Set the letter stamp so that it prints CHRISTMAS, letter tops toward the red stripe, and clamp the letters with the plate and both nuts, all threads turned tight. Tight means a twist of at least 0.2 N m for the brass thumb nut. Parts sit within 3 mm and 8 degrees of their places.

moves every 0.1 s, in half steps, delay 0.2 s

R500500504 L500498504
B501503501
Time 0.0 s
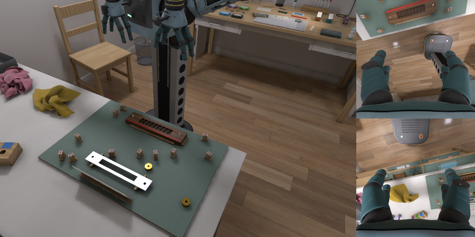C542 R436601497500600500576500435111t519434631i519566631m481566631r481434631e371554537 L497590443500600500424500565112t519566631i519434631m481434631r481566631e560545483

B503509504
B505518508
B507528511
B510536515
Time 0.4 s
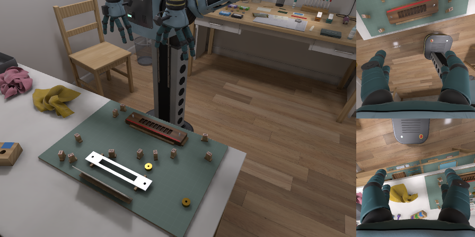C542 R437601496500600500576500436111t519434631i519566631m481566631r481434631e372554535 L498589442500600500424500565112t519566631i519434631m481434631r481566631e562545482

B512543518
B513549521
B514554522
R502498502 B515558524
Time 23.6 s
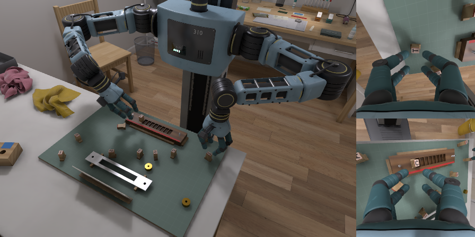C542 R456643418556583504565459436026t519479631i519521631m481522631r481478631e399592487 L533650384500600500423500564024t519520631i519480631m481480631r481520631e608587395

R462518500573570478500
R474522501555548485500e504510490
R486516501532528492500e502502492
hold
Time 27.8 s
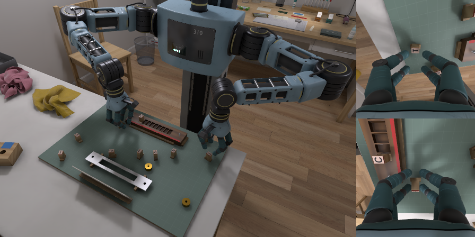C542 R450653414501600501449502414013t519485631i519515631m481515631r481484632e404581473 L533650384500600500423501564024t519520631i519480631m481480631r481520631e608587395

R500510494532538536500r500504498
R500508498523526525500
R500508502513516513500
R500510502
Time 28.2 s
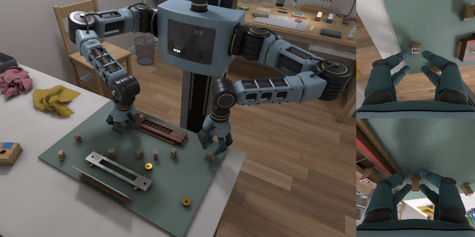C542 R449655413476593527426501433013t519485631i519515631m481515631r481484631e417581456 L533650384500600500423500564024t519520631i519480631m481480631r481520631e608587395

R498510504r500504499
R500510502
R502508500
R504504498t500493500i500506500m500503499r500498499
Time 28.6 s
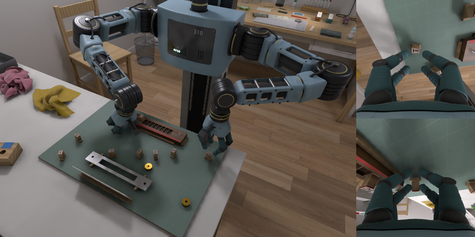C542 R449657413473590535422500438013t519485631i519515631m481515631r481484631e421583453 L533650384500600500423500564024t519520631i519480631m481480631r481520631e608587395

R504504496t500488500i500511500m500508499r500493500
Rt500486500i500513500m500509499r500491500
R502502498t501487500i500513501m500507500
R500500500t501490500i500511501
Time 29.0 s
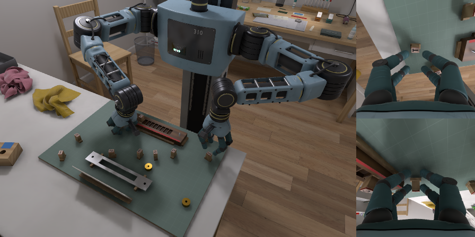C542 R450657413473590534422500438018t518483630i519517630m481518631r481483630e422583452 L533650385500600500423500564024t519520631i519480631m481480631r481520631e608587395

R500494502i500509501
R500486502498500500500t500502500i500498500m500496499r500505499e498486504
R500472504490500494500t500512498i500484496m500486496r500515495e483474517
R498460504481500485500t500522494i500469489m500473489r500528489e464472534
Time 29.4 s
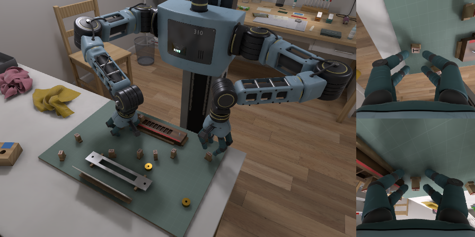C542 R450657412473590534422500438041t519470630i519527631m481524631r481476631e422583452 L533650384500600500423500564024t519520631i519480631m481480631r481520631e608587395

R498456506469500476500t500502501i500500501m500504501r500496501
R496460506461500470500t500499503i500505504m500507504r500492504
R496468506462500468500i500512506
R496474506465500472500i500505502
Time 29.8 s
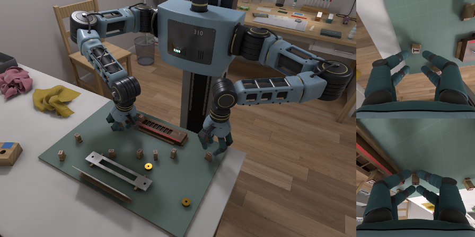C542 R450652412479594526422500438006t519486627i519508626m481508625r481493625e417579457 L534650384500600500423500564024t519520631i519480631m481480631r481520631e609587395

R498484504477500481500
R500490504
hold
hold
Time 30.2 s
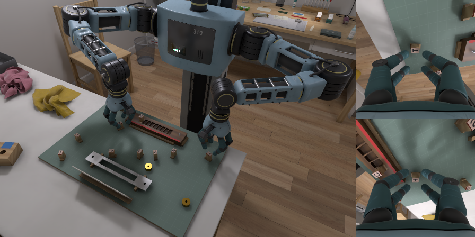C542 R450648412494600507422500438023t519480631i519520631m481520631r481480631e408578468 L533650384500600500423500564024t519520631i519480631m481480631r481520631e609587395

hold
R500500502
hold
hold
R498500502
R498502502
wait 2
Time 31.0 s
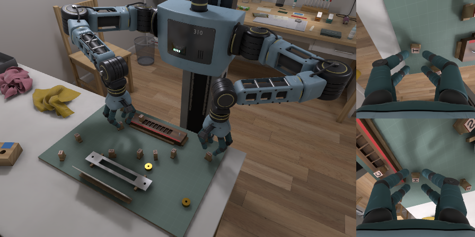C542 R450647412496600506422500438024t519480631i519520631m481520631r481480631e407579469 L533650384500600500423500564024t519520631i519480631m481480631r481520631e608587395

hold
R489498517496500498500 L500498502
R480498531494502496500
R470504543492502494500 L500496502
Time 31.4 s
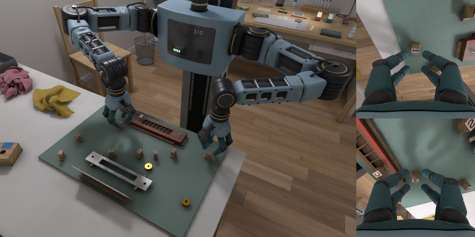C542 R450648412496600506422500438024t519480631i519520631m481520631r481480631e407579469 L533650384500600500423500564024t519520631i519480631m481480631r481520631e608587395

R470512545490502494500
R478512535
hold
hold
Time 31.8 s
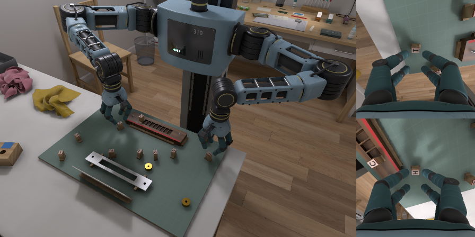C542 R446648417499600502421500439024t519480631i519520631m481520631r481480631e402580478 L533649384500600500423500564024t519520631i519480631m481480631r481520631e609587395

L502500500
R500500502
hold
hold
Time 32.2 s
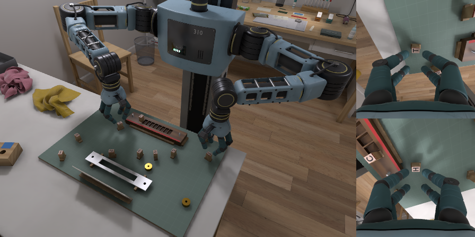C542 R444649419500600500421500439024t519480631i519520631m481520631r481480631e401580481 L533649384500600500423500564024t519520631i519480631m481480631r481520631e608587395

R498512502
R498526502
R500532502e500508496
R500532502t500505500i500495500m500495500r500505500e500506496
R500524502t500507498i500490497m500489497r500510497
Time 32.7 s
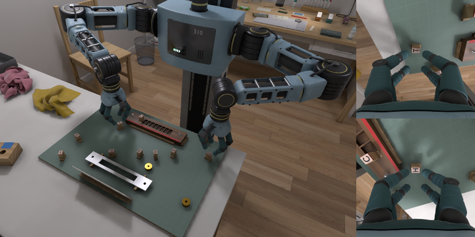C542 R444652419500600500421500439024t519480631i519520631m481520631r481480631e401581481 L533649384500600500423500564024t519520631i519480631m481480631r481520631e609587395

Rt500504500i500496500m500496500r500504500
R500506502t500508497i500490496m500489496r500511496
Rt500509497i500489496m500490496r500510496
hold
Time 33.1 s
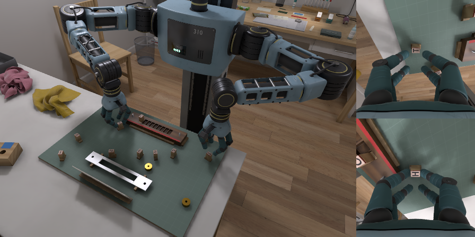C542 R444656419500600500421500439015t519484631i519516630m481514630r481486630e401582480 L533649384500600500423500564024t519520631i519480631m481480631r481520631e609586395

R500498502t500506498i500491497m500497499r500503499
R500488502t500505499i500493498m500501501r500499501
R502472502t500504499i500494499m500502501r500498501
R502448502500496498500t500503499i500495499m500503501r500497501
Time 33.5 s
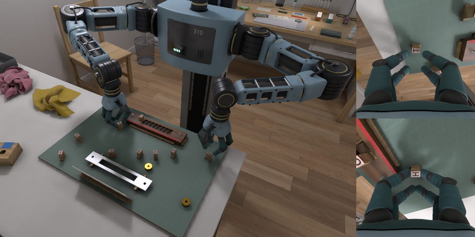C542 R444656419500600500421500439013t519485631i519515630m481507628r481493628e401582480 L533649384500600500423500564024t519520631i519480631m481480631r481520631e609586395

R504428502500488498500t500502499i500496499m500503501r500496501
R512426501500464496500i500497499m500504501
R522436499500436496500t500501500i500498500r500496502
R532458500500404494500i500498499m500503501e509486484
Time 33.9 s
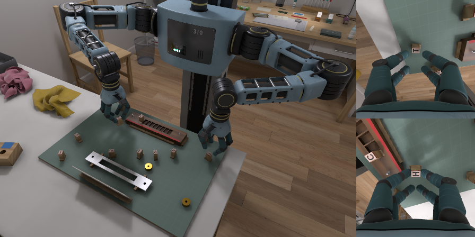C542 R444647420500600500424500436014t519485631i519516631m481510629r481490629e401580481 L533649384500600500423500564024t519520631i519480631m481480631r481520631e609586395

R540476498502380490500t500503499i500495498m500500501r500500501e513492473
R544490498504366490500m500499500e516500465
R546496498506360490500i500496499m500499500e518504459
R548498498506358490500t500502500i500497500m500501500r500499500e522506453
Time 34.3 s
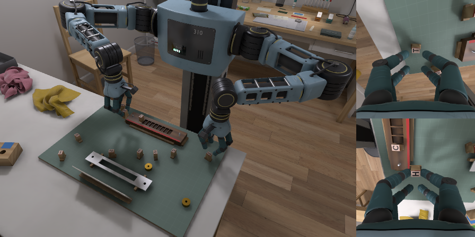C542 R450641419504600502467503406014t519485631i519516631m481512630r481488630e402577480 L533649384500600500423500564024t519520631i519480631m481480631r481520631e609587395

R548500498508358492500i500498500e529506445
R548500496510358495500t500501500r500498500e533506442
R550500497510358497500i500498499m500502500e539504438
R550500498512358499500e543502438
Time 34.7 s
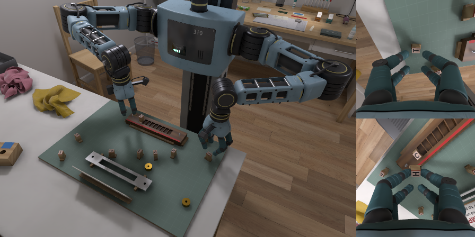C542 R457641419504599510544507410015t519485631i519516631m481512630r481487630e405578473 L533649384500600500423501564024t519520631i519480631m481480631r481520631e609587395

R550500498512358501500r500499500e547502438
R550500500510358502500i500499500m500501501e549500442
R550498500508358504500e549496448
R550498500508358506500i500498499e546492454
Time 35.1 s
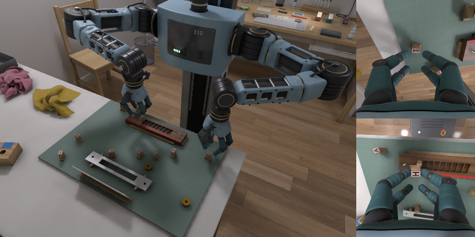C542 R465641418494599516595511469015t519485631i519516631m481514630r481486630e412578463 L534649384500600500423500564024t519520631i519480631m481480631r481520631e609587395

R550498500506358508500m500499500e544490460
R548500502503362510500e542490466
R542506502501372510500e531492476
R532520504502398508500
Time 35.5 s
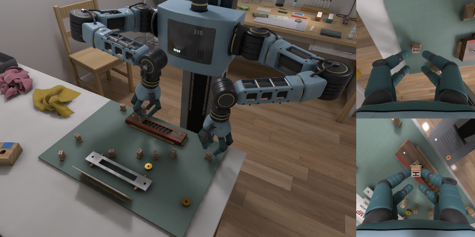C542 R472640418481598510592514538015t519485631i519517631m481514631r481486630e419577455 L534649384500600500423500564024t519520631i519480631m481480631r481520631e609587395

R518536505500426506500
R506544506500458502500
R498540508
R496528506
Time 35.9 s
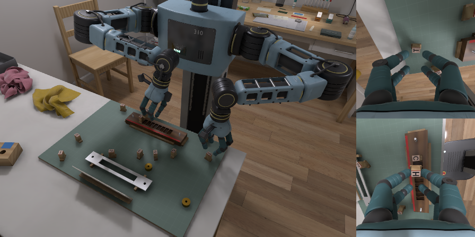C542 R478644418474596496549517586015t519485631i519516631m481514631r481486630e424577451 L534649384500600500423500564024t519520631i519480631m481480631r481520631e609587395

R498514506500498500500
hold
hold
hold
